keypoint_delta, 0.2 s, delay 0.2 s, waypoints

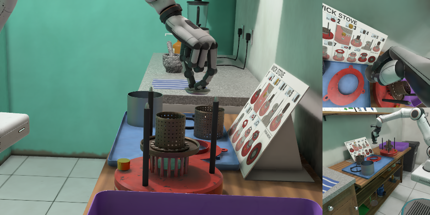R 109 252 1355, 0 100 0, 87 1 -50, 4, tips 22 54 176, 34 82 178, 8 77 177, -14 61 79, -31 60 72. Camera 492, 1 24 97, 100 -3 0

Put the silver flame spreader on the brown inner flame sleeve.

R486477408506501496498500500t501511496i498492498m500496498r500500500l501499500
